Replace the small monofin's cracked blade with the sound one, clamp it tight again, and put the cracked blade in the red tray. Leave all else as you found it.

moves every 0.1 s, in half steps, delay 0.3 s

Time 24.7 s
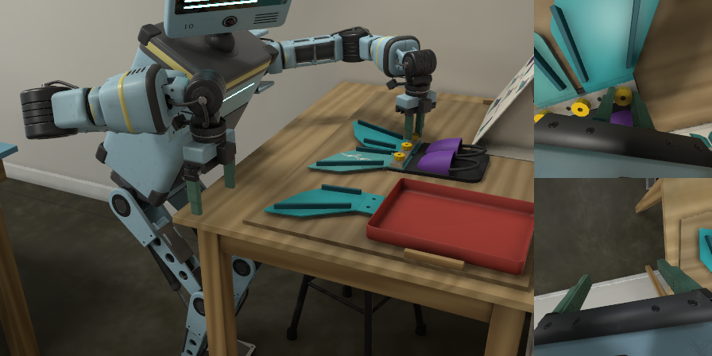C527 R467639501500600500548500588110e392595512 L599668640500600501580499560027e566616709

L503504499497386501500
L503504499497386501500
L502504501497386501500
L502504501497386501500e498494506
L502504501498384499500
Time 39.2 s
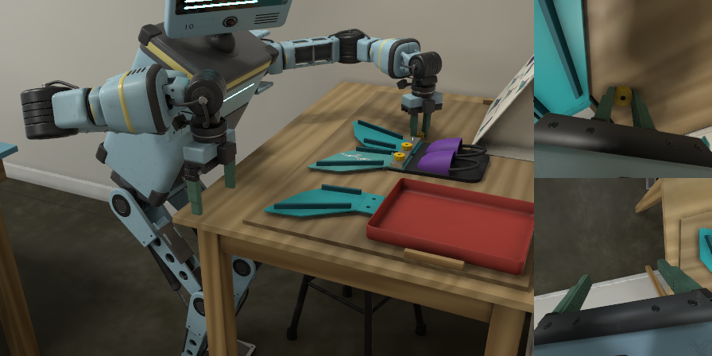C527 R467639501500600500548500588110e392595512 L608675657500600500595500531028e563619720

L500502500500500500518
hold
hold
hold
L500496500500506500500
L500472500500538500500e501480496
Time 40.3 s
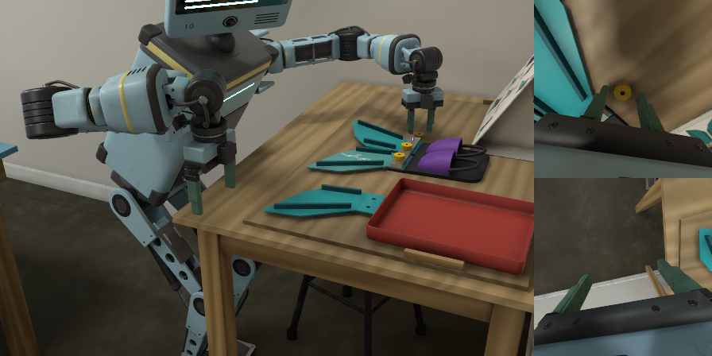C527 R467639501500600500548500588110e392595512 L608669657500600500600500503046e563616720

L471486442503610499500
L470496439502608501500e509492461
L470500439500608500500
L470500439500610500500
L470500439500610500500
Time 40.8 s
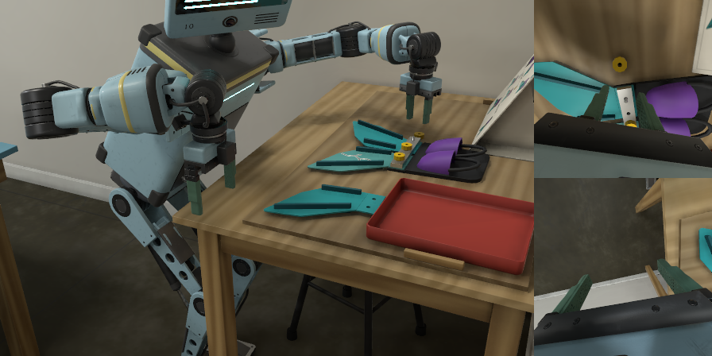C527 R467639501500600500548500588110e392595512 L603658647500600500556500417046e565613713

L470500439500608500500
L471502442501604498500
L475502447501594498500e502498463
L486500468500558500500e500492475
Le500494494
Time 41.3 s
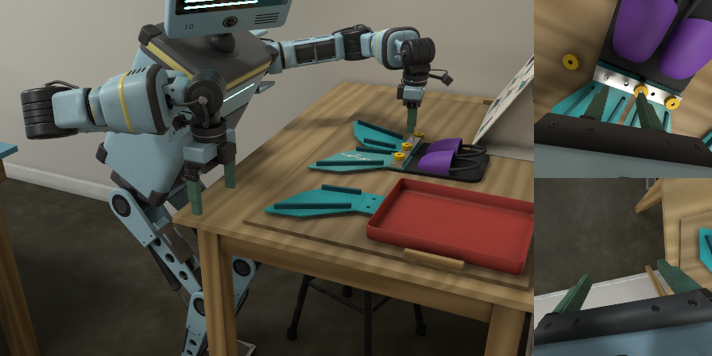C527 R467639501500600500548500588110e392595512 L594658631500600500458500409046e566613702

hold
hold
L500520500498502499500
L499552502
L501554503
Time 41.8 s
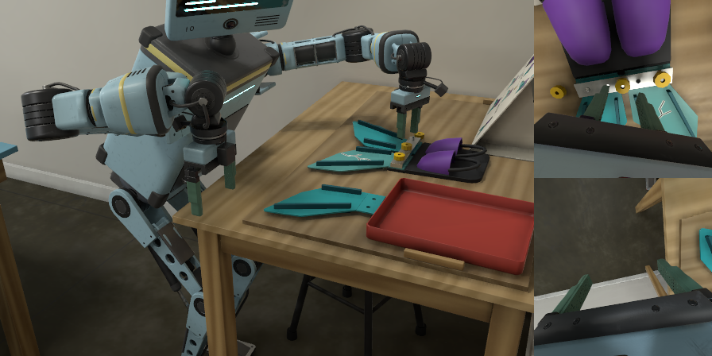C527 R467639501500600500548500588110e392596512 L591659624500600501423500436046e567613696

L502538501
L500520500
hold
L500502500
L500500500500500500460
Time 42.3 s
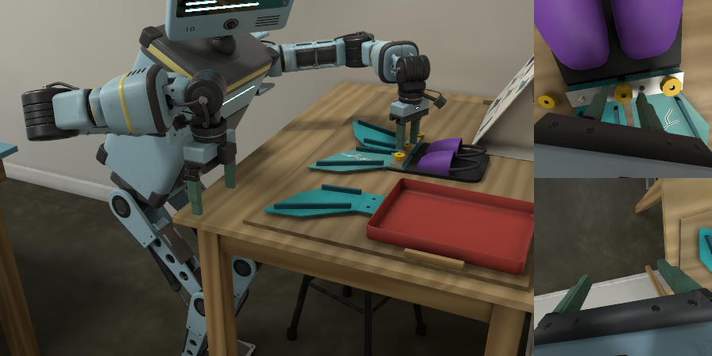C527 R467639501500600500548500588110e392596512 L591668624500600500422500437046e567617697

L500500500500500500460
L500500500500500500464
hold
hold
hold
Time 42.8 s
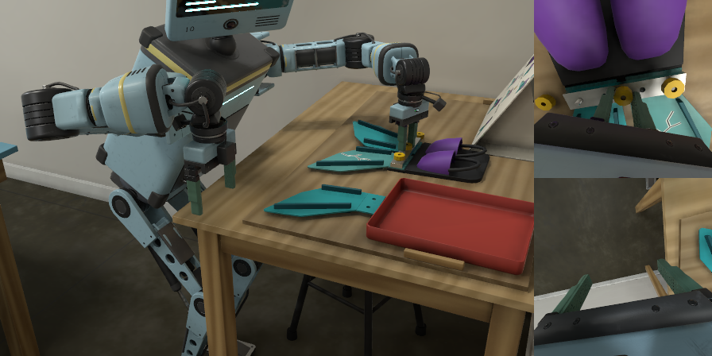C527 R467639501500600500548500588110e392596512 L591669624500600500422500437027e567618697

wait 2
L500500500500454500500
L500500500500406500500
L500502500499386502500
L502502501499386502500e499494504
L502502501499386502500
L502502501497386501500
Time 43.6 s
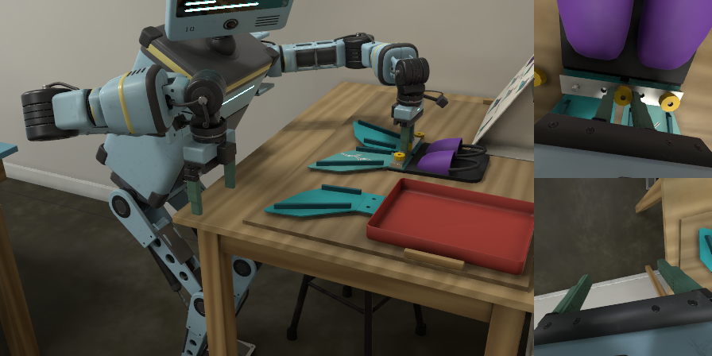C527 R467639501500600500548500588110e392596512 L591669624500600500457500410027e567618697

L501504503497386501500
L501504503497384501500
L501504503497384501500e499492502
L501504503497386501500
L501504503497386501500
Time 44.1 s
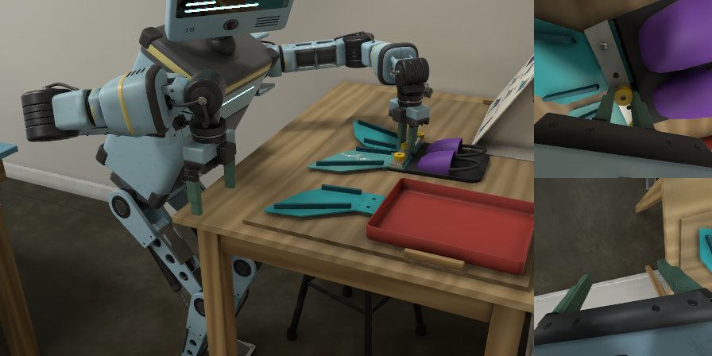C527 R467639501500600500548500588110e392596512 L591669624501600501558500419027e567617697

L501504503497386501500
L499504502497386501500
L499504502497386501500e499496508
L499504502497386501500
L499504504497386501500
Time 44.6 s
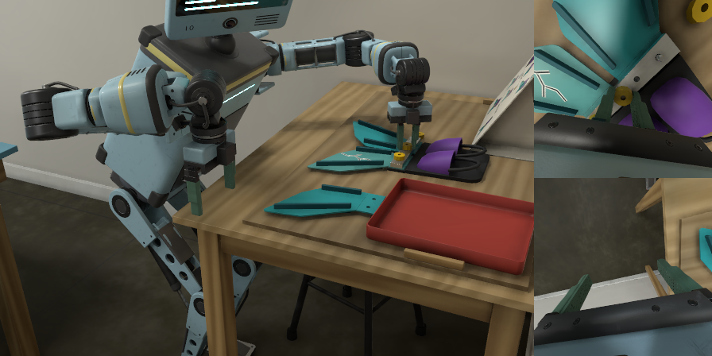C527 R467639501500600500548500588110e392596512 L591669624500600500599500512027e567615697

L499504504499386502500
L499504502499386502500
L497504501499384504500e499490502
L497504501497384503500
L497504501497386503500
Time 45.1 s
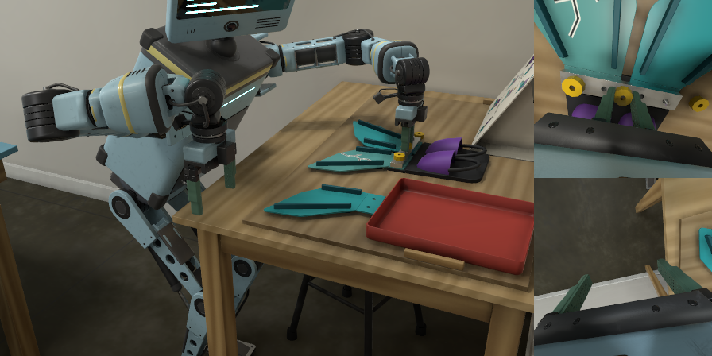C527 R467639501500600500548500588110e392597512 L591669624501600500538500593027e567614697

L497504501497386503500
L497504501497386503500
L498504499497386503500
L498504499497392501511
L498504499497462501500
